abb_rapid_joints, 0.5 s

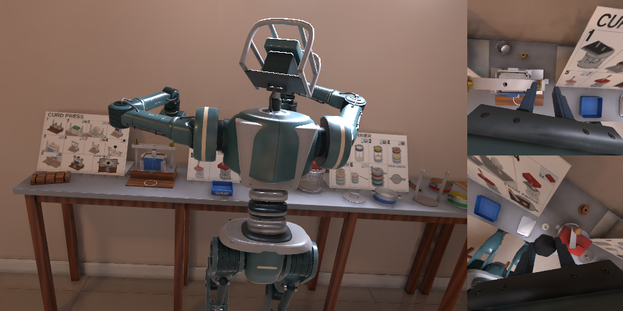R joints 107 31 -89 88 -76 101 17, 485 -135 306, -1 -1 -100, 66 -75 0, 38. L joints 100 73 -93 103 -93 77 20, 498 378 236, 34 -5 -94, -18 -98 -1, 30. Torso joints 403. Base. Camera -964 174 690, 93 -5 -35, -3 -100 8
T_ROB_R: MoveAbsJ [106.6,31.1,-89.1,87.9,-76.0,100.7,16.5], vmax, fine, tool0;
T_ROB_R: g_MoveTo 38.2;
T_ROB_L: MoveAbsJ [100.5,73.1,-93.1,102.6,-92.7,77.2,19.7], vmax, fine, tool0;
T_ROB_L: g_MoveTo 30.4;
Set_torso [403.2];
Set_base [0.0,0.0,0.0];

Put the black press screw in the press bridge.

T_ROB_R: MoveAbsJ [106.7,31.0,-89.1,87.9,-76.0,100.7,16.5], vmax, fine, tool0;
T_ROB_R: g_MoveTo 28.5;
T_ROB_L: MoveAbsJ [100.4,73.2,-93.1,102.5,-92.6,77.2,19.6], vmax, fine, tool0;
Set_base [0.0,55.2,0.0];
